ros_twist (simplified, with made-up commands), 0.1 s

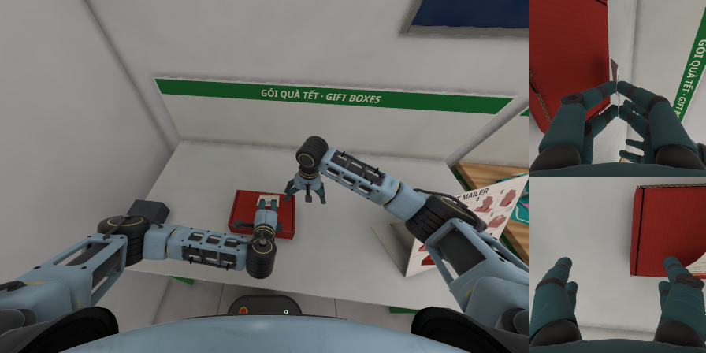R 469 -145 159, 1 -9 -100, 11 99 -9, 112, tips 19 -66 131, 19 66 131, -19 66 131, -19 -66 131. L 421 -12 169, 86 -10 -50, 49 -6 87, 0, tips 18 5 130, 19 -7 130, -19 -5 130, -19 7 130. Base. Head 0 52. Camera 129 -1 710, 61 0 -79, 0 -100 0

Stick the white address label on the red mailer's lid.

right_twist: {linear: {x: 0.000, y: 0.000, z: 0.000}, angular: {x: 0.00, y: 0.00, z: 0.00}}
right_gripper: {position: 0.112}
right_thumb: {thumb_x: 0.000, thumb_y: 0.000, thumb_z: 0.000}
right_index: {index_x: 0.000, index_y: 0.000, index_z: 0.000}
right_middle: {middle_x: 0.000, middle_y: 0.000, middle_z: 0.000}
right_ring: {ring_x: 0.000, ring_y: 0.000, ring_z: 0.000}
left_twist: {linear: {x: 0.001, y: -0.009, z: -0.056}, angular: {x: 0.00, y: 0.00, z: 0.00}}
left_gripper: {position: 0.000}
left_thumb: {thumb_x: 0.000, thumb_y: 0.000, thumb_z: 0.000}
left_index: {index_x: 0.000, index_y: 0.000, index_z: 0.000}
left_middle: {middle_x: 0.000, middle_y: 0.000, middle_z: 0.000}
left_ring: {ring_x: 0.000, ring_y: 0.000, ring_z: 0.000}
cmd_vel: {linear: {x: 0.000, y: 0.000}, angular: {z: 0.00}}
head: {pan: 0.00, tilt: 0.00}
